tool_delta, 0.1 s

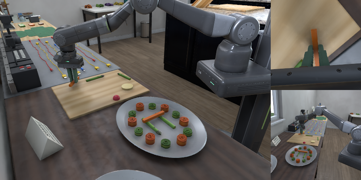R -311 420 866, 0 100 0, -99 0 17, 12. Camera 461, -1 49 87, 100 2 0

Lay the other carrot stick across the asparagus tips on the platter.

R510483469500500506498
